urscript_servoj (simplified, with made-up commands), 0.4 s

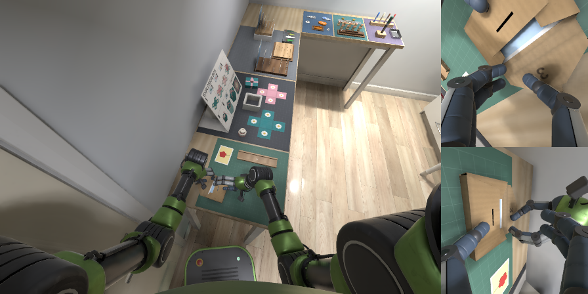R joints -5 -7 88 20 -74 -78, 440 -38 65, 19 85 -49, 7 49 87, 72, tips 0 -45 145, 12 44 147, -12 44 147. L joints -22 10 71 -11 -91 -47, 498 26 26, 15 -41 -90, -31 85 -43, 23, tips 0 20 146, 12 -20 147, -12 -20 147. Torso joints 816. Base. Camera 98 -7 956, 53 -4 -85, -8 -100 0
right: servoj([-0.0871, -0.1218, 1.5294, 0.3463, -1.2864, -1.3606])
right: rq_move(110)
right: set_thumb([0.000, -0.045, 0.145])
right: set_index([0.012, 0.044, 0.147])
right: set_middle([-0.012, 0.044, 0.147])
left: servoj([-0.3830, 0.1814, 1.2462, -0.1847, -1.5955, -0.8223])
left: rq_move(209)
left: set_thumb([0.000, 0.020, 0.146])
left: set_index([0.012, -0.020, 0.147])
left: set_middle([-0.012, -0.020, 0.147])
set_torso([0.816])
set_base([0.000, 0.000, 0.0000])

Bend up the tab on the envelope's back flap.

right: servoj([-0.1079, -0.1677, 1.5651, 0.3431, -1.0841, -1.8324])
right: rq_move(98)
right: set_thumb([0.000, -0.051, 0.145])
right: set_index([0.012, 0.045, 0.147])
right: set_middle([-0.012, 0.045, 0.147])
left: servoj([-0.3801, 0.1843, 1.2232, -0.1816, -1.5738, -0.8228])
left: rq_move(181)
left: set_thumb([0.000, 0.034, 0.148])
left: set_index([0.012, -0.019, 0.147])
left: set_middle([-0.012, -0.019, 0.147])
